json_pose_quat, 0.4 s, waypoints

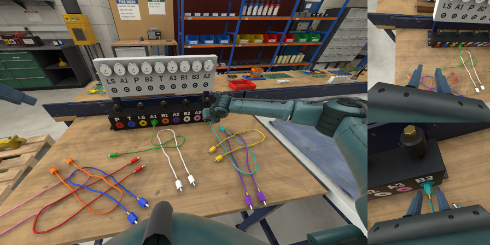R 626 -230 45, 61 -2 -79, -1 -100 2, 32. L 458 364 301, 54 -15 -83, -26 -97 1, 32. Base. Camera 114 -13 457, 77 -11 -63, -15 -99 0
{"right": {"position": [0.626, -0.230, 0.045], "rotation": [0.012, 0.947, 0.000, 0.321], "gripper": 0.032}, "left": {"position": [0.458, 0.364, 0.301], "rotation": [0.041, 0.949, -0.126, 0.288], "gripper": 0.032}, "base": [0.000, 0.000, 0.000]}

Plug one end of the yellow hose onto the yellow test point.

{"right": {"position": [0.600, -0.244, 0.070], "rotation": [0.009, 0.952, 0.000, 0.305]}}
